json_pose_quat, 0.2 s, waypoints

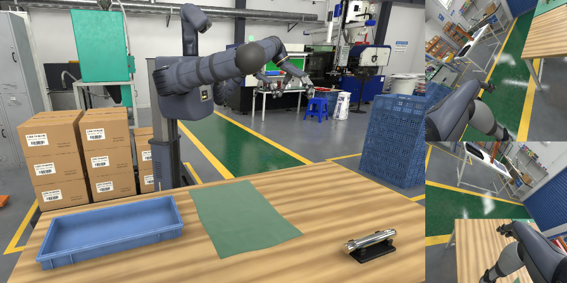R 508 47 1168, 0 0 -100, 100 0 0, 96, tips 15 -12 123, 21 106 124, 4 106 125, -13 107 122, -28 104 102. L 314 454 1100, 0 0 -100, -100 0 0, 96, tips 15 12 123, 23 -106 124, 6 -106 125, -10 -41 67, -22 -39 60. Base. Camera 569 -1014 1310, -36 88 -33, 93 38 0
{"right": {"position": [0.508, 0.047, 1.168], "rotation": [0.000, 0.707, 0.707, -0.001], "gripper": 0.096, "thumb": [0.015, -0.012, 0.123], "index": [0.021, 0.106, 0.124], "middle": [0.004, 0.106, 0.125], "ring": [-0.013, 0.107, 0.122], "little": [-0.028, 0.104, 0.102]}, "left": {"position": [0.314, 0.454, 1.100], "rotation": [0.001, 0.707, -0.707, 0.001], "gripper": 0.096, "thumb": [0.015, 0.012, 0.123], "index": [0.023, -0.106, 0.124], "middle": [0.006, -0.106, 0.125], "ring": [-0.010, -0.041, 0.067], "little": [-0.022, -0.039, 0.060]}, "base": [0.000, 0.000, 0.000]}

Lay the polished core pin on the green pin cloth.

{"right": {"position": [0.507, 0.046, 1.168], "rotation": [0.000, 0.707, 0.707, 0.000]}, "left": {"position": [0.314, 0.454, 1.101], "rotation": [0.000, 0.707, -0.707, 0.000], "ring": [-0.011, -0.041, 0.067], "little": [-0.021, -0.039, 0.060]}, "base": [0.013, -0.001, -0.098]}
